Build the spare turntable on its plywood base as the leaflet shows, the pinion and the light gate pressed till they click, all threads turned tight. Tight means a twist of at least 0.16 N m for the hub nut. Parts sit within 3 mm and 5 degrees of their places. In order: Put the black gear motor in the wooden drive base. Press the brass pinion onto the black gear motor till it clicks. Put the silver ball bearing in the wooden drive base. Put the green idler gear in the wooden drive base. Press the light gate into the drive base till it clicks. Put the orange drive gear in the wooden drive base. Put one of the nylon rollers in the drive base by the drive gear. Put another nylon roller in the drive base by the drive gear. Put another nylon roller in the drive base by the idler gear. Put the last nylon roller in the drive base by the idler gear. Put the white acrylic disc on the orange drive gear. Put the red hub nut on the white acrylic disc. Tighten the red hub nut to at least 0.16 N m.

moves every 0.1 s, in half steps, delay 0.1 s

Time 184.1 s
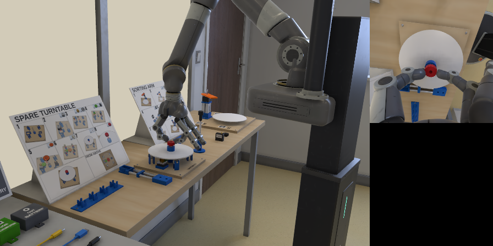C516 R491616592499600501591501459022t500475658i530624657m500520660r470624657e536459595

Rt500499500m500500501
Rt500503499i500498502m500496498r500498502
Ri500496504r500497503
Rt500505499i500495504m500495498r500496504
Ri500497502m500494498r500494505
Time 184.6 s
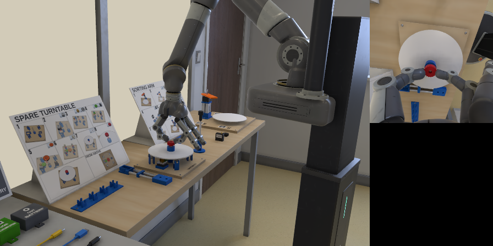C516 R491616592499600501591501459021t500475658i530622659m500519660r470622659e536459595

Rt500505498i500499501m500493497r500494505
Ri500502498m500492496
Ri500502498m500491496r500496503
Rt500506497m500490495
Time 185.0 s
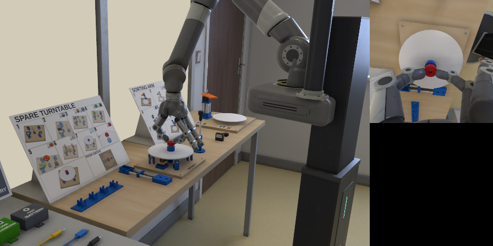C516 R491616592499600501591502459021t500475658i530618663m500519660r470616664e536459595

Ri500496503r500497502
Rt500507497i500494504m500489495r500497502
R500500500500510498500i500494504m500488494r500496502e495500490
R500500500500534500500i500495503m500487494r500496503
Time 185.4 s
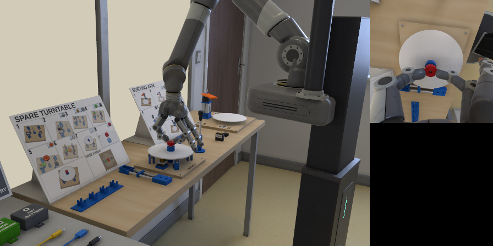C516 R491616592499600501591501458021t500475658i530613666m500519660r470613666e536459595

R500500498500560500500t500508496i500496503m500487493r500497502
R498500498500586500500i500496503m500486493r500497502
R498502500500604500500
R498502500500608500500t500509496i500497502m500484492r500497502
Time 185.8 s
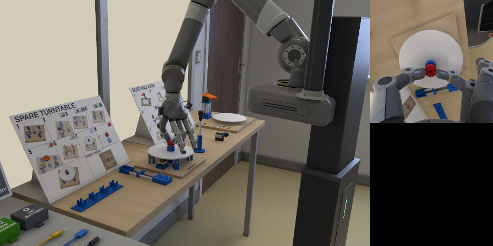C516 R491616592499600501548501412021t500475658i530608669m500519660r470608669e533458588

R496500500500608500500t500510495i500497502m500484491r500497502e482498458
R496500502500608500500
R496502502500606500500t500511494i500498501m500482490r500497501
R496502502500606502500
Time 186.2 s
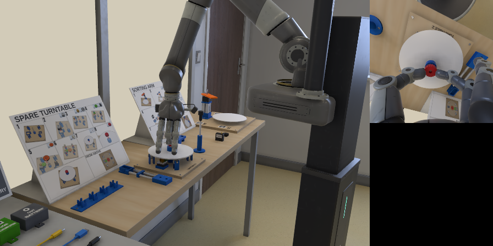C516 R491616592500600501477501403021t500475658i530606671m500519660r470606671e531457581

R498500504500608502500t500512494i500498501m500481489r500497501
R498500504500608500500i500497502m500480489r500498502e486506457
R498502504500608500500
R498502504502606500500t500513493i500497502m500479487r500497502
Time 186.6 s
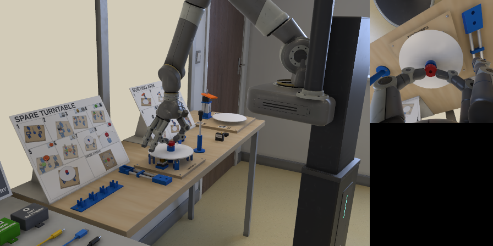C516 R490616592501600501412501452021t500475658i530603672m500519660r470603672e528458573

R500502504500606500500
R499502506500606500500t500514493m500477487
R501502506500608500500t500514492i500499500m500477486r500497501
R502502504502608500500
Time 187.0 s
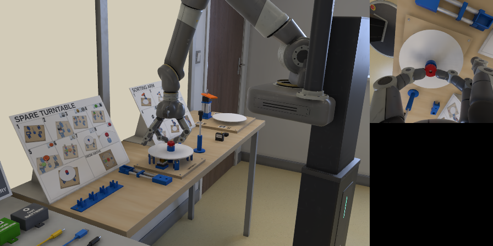C516 R490616593501600500406501533021t500475658i530601674m500519660r470600674e525460564

R504502504502608500500t500515492i500498501m500476486r500496501e484516450
R504502504502608500500i500496502
R504502504502608500500
R504502502500606500500
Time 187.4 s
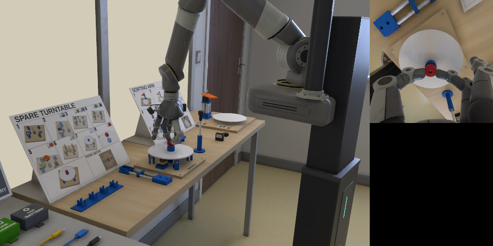C516 R490616593501600499462501592021t500475658i530598675m500519661r470595676e522463554

R504502502500606500500e488524449
R504502500502608500500
R504502500502608500500
R504502500500608500500
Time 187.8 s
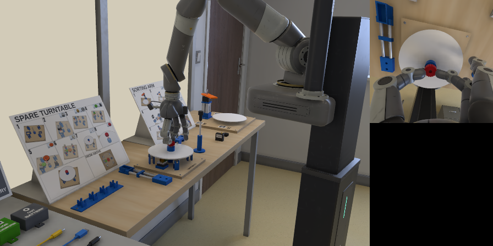C516 R491616593500600499542501591021t500475658i530596676m500519661r470595676e520468543

R504502498500608498500
R502502498500608498500
R502502498500606500500e491542443
R502502498502604500500
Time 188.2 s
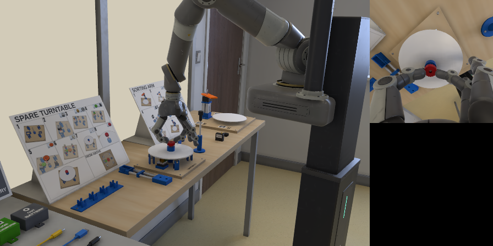C516 R491616593499600499598502519021t500475659i530596676m500519661r470595675e518477529

R500502498500602498500
R500502498500602498500
R500502498500596500500
R498502498500578500500
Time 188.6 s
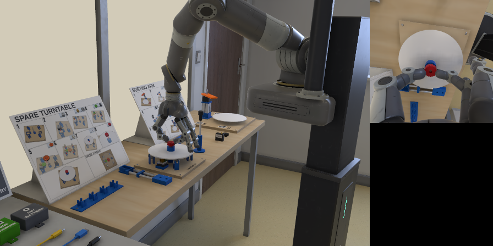C516 R491616592499600501584501445021t500475658i530596676m500519661r470595675e517485519

R498502500500556500500
R498502500500526500500
R500502500500506500500
hold
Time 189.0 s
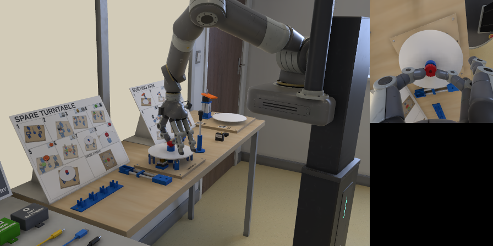C516 R491616592499600501566502425021t500475658i530596676m500519661r470595675e517488517

hold
Rt500510495i500499500m500484491
R500502500500500500500t500502499i500499500m500496498
Rt500499500i500501500m500501500
R500500500500498498500t500497500i500501500m500503500
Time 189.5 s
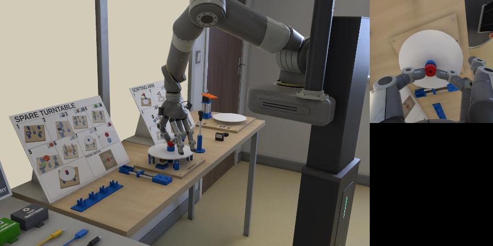C516 R491616592499600501566502425021t500475658i530595676m500519661r470595675e517488517

R500500500500484498500t500496500m500504500
R500500500500464500500t500494500i500505497m500508500r500505498
R502500502500444500500t500496500i500515491r500517491
R502498502498428500500i500520487r500518490
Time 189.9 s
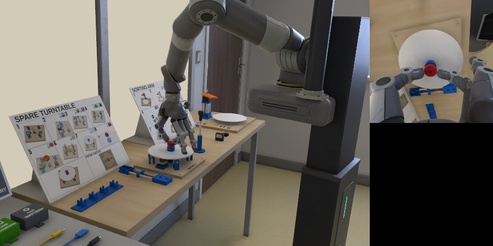C516 R491617592499600501583501445032t500470658i530602673m500526661r470601673e517485519

R502498502498412500500i500518488r500516490e501468534
R500498502500398500500t500500499i500513490r500513491
R500500502500394500500t500501500i500509493r500510492
R500500502500394500500m500500499r500508494
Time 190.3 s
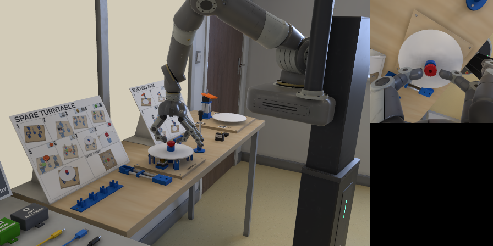C516 R491616593499600500599501516035t500470658i530621660m500528661r470620661e518477528

R500500502500392500500
R500498502500390500500i500501499
R500498502500390500500
R500500502500390500500e508474547
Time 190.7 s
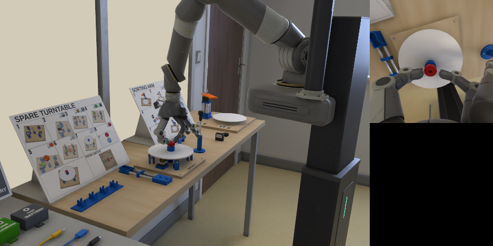C516 R491616593500600500562500578034t500470658i530624657m500528660r470625657e519471537

R498500502500390498500
R498500500500390498500
R498500502498390500500
R500498502498390500500
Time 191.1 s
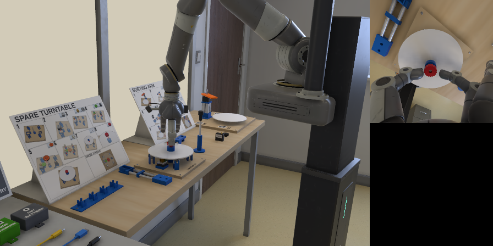C516 R491617593501600500481500598034t500471658i530625657m500528660r470625657e521465547

R500498500500390500500
R498500498500390500500
R498500498500390498500
R500500498500390498500e511492535
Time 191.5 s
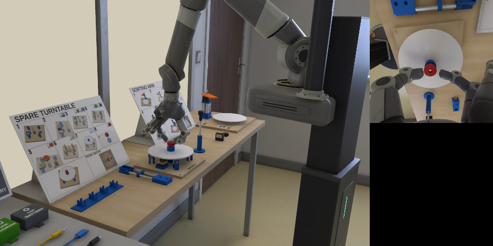C516 R490616593501600501408501540034t500471658i530625657m500528660r470625657e525460562

R500500498500390500500
R500500498500390500500
R500498498498390498500
R502500498500390498500
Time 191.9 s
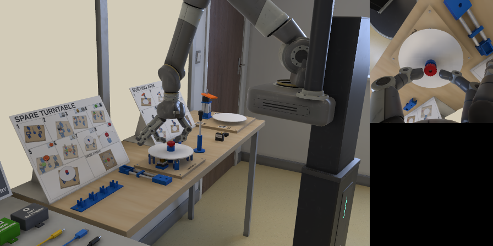C516 R490616593501600501410501456034t500471658i530625657m500528660r470625657e527458571

R502500498500390500500
R502500498498390500500e513496535
R502500500500392500500
R502500500500392500500
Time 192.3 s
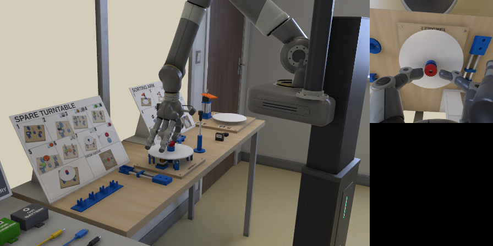C516 R491617592500600501475501403034t500471658i530625657m500528660r470625657e530458579

R502500498500390500500
R502500500500390500500
R502500500500390500500
R502500502500392498500
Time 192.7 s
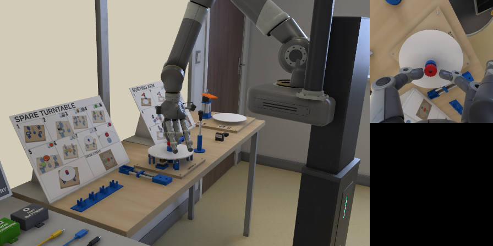C516 R491617592499600501557502418034t500471658i530625657m500528660r470625657e534458588

R502500502500408498500
R502500502498432500500
R500502500498462500500
R500502500500488500500t500502500m500498500
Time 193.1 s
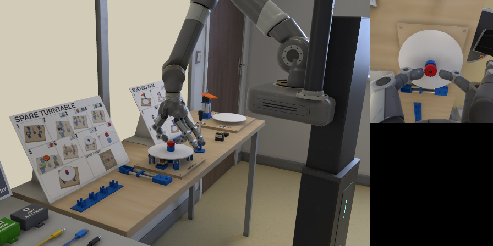C516 R491617592499600500591501459034t500471658i530625657m500528660r470625657e536459595

Rt500505500m500495500
hold
Rt500504500m500495500
Rt500503500m500495500
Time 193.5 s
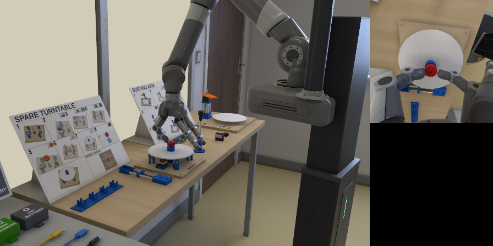C516 R491617592499600500591501459025t500475658i530625657m500523660r470625657e536459595

Rt500498500m500495500
Rm500495500
Rt500501499m500498499
Rt500504498i500497503m500496498r500498501
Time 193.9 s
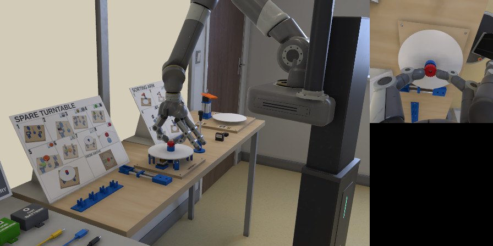C516 R491617592499600500591501459022t500474658i530625657m500519660r470625657e536459595

Rt500505498i500495505m500495497r500497503
Ri500494505r500495504
Ri500497502m500493497r500494505
Rt500505498i500499501
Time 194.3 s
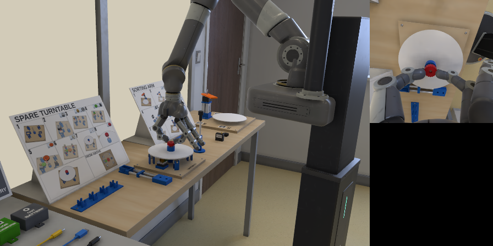C516 R491617592499600500591501459022t500475658i530616664m500519660r470619661e536459595

Ri500502498m500492496r500495504
Rt500506498i500502498m500491496r500495503
R500500500500502500500
R500500500500520500500t500507497i500496503m500489495r500496503e493496485
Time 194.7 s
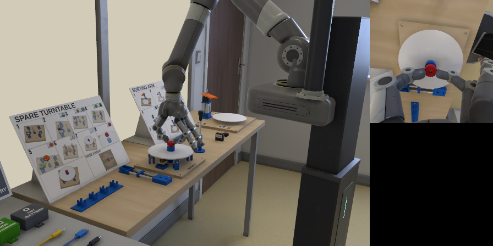C516 R491617592499600501591501459021t500475658i530617663m500520660r470614666e536459595

R500500500500542500500t500508496i500494504m500488494r500497502
R500500498500570500500
R498500498500596500500t500509496i500495503m500486493r500497502
R498500500500606500500i500496503r500497502
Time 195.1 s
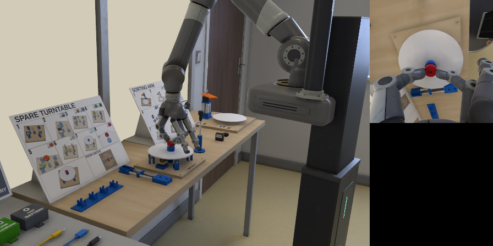C516 R491617592499600501559501419021t500475658i530611667m500520660r470610668e533458589

R498500500500608500500i500496503m500485492
R498500500500608500500t500510495i500496502m500484492r500497502
R498500500500608500500e484500454
R498500502500608500500t500511495i500497501m500482491r500497502
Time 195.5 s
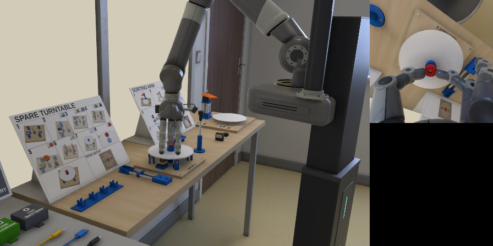C516 R491617592500600501479501402021t500475658i530606670m500520660r470607670e530458580

R498500502502606500500
R498502502502606500500t500512494i500498502m500481490r500497502
R498502504500608500500
R498502504500608500500t500513493i500497502m500480489r500497501
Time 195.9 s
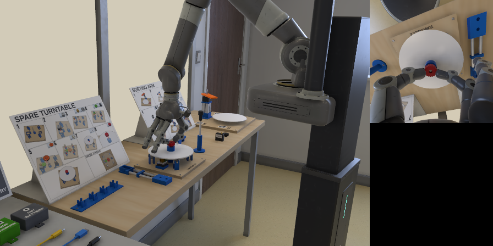C516 R490617592501600501419501442021t500475659i530605671m500520660r470604672e528458573

R500502504500606500500
R500502504500606502500t500514493i500497501m500478488r500497501e486508459
R500502504502608502500t500514492i500497501m500478487r500497501
R502502504502606500500t500515492i500497502m500477487r500497502
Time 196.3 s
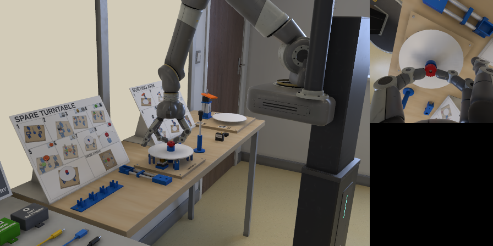C516 R490617593501600500405501531021t500475659i530600673m500519661r470600673e524460562

R502502504500606500500
R502502504500608500500t500516491i500497502m500476485r500497502
R504502504500608500500
R504502502502606500500
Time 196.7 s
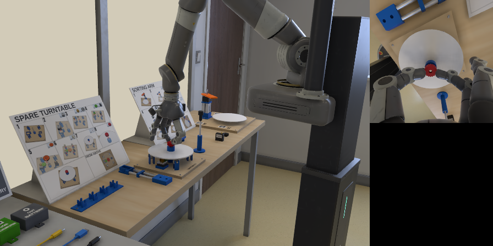C516 R490617593501600499450501587021t500475659i530598675m500519661r470598675e522462555

R504502502502606500500i500498500r500498501
R504502502500608500500e487528445
R504502500500608500500
R504502500502608498500
